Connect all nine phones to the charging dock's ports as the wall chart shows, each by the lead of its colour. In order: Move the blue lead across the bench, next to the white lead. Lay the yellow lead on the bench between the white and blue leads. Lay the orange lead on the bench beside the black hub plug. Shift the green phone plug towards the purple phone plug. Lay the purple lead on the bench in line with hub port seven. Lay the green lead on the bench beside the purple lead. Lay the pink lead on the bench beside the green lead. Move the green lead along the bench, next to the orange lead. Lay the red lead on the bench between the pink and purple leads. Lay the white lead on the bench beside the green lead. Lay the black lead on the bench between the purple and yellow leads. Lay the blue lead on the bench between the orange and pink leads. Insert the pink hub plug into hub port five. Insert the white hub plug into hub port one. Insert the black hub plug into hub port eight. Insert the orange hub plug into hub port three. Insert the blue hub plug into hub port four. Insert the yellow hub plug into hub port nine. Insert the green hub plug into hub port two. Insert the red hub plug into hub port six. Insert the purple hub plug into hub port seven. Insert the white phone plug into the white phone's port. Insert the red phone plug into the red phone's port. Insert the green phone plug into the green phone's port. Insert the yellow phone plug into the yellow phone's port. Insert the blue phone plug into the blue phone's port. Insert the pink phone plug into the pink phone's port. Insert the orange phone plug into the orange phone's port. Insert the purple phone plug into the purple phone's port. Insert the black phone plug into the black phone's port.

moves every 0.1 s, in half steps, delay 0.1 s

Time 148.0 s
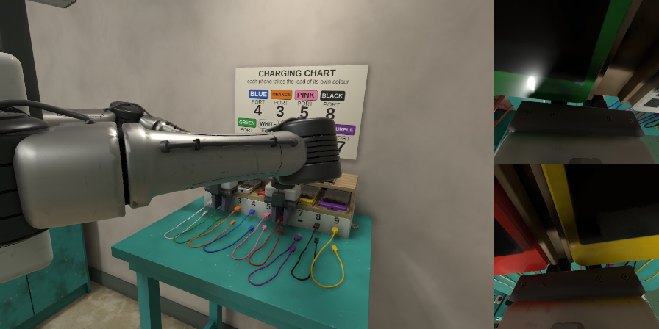C513 R525590439502600503590500457024e521521359 L478590461501600504590501457024e400520470

hold
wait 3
L500498503
L502498504
hold
hold
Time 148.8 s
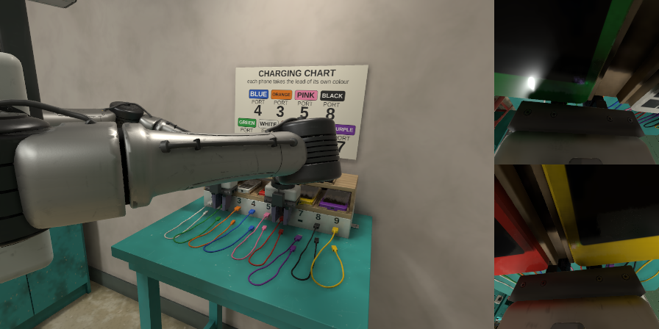C513 R525590439502600503590500457024e521521359 L478590462501600504590501457024e400520470

R498492496500500500503 L498490496
R496482492500502500500 L492480491500498500476
R501476483500504500500 L480464487500494500500
R505476474500506500500 L467458484501488498500
R511474463500508500503 L458482493503486500500e461476518
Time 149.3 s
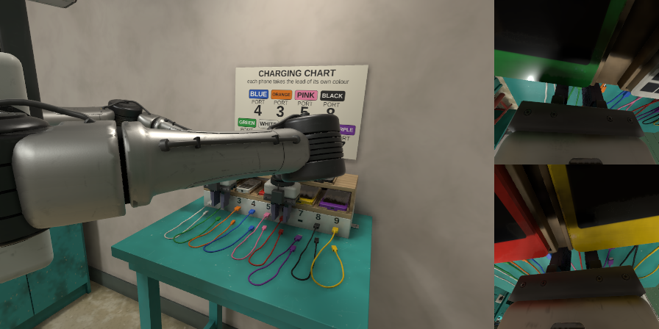C513 R525587437502600503590500456024e522519357 L476586460501600504591501458023e398518471

R512474454500510500500 L453518502502488501500e465494516
R520490447499510502500 L467538500
R525508448499510502500e518490456 L485540493500498500521
R524518455500510500500e515500464 L488532486
R520516465500508500500e512504471 L485522483
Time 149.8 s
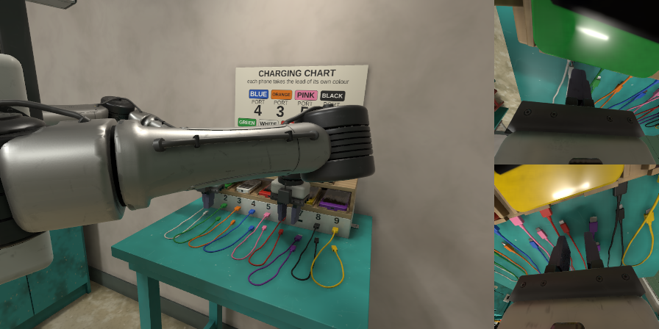C513 R529583425502600503586500448027e528515345 L467589459501600505594501466000e391517474

R512518474 L481514488
R506514482 L486506492
R504510491 L492504497
L497502498
hold
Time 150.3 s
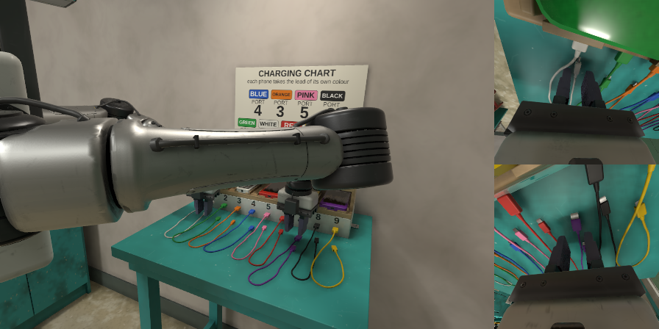C513 R532587419502600503584500445027e530516340 L464592456501600505594501466021e390518475

R499500502
hold
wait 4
R500508500 L498502499
R501516498 L498506499
R501526498500502500500 L496508499
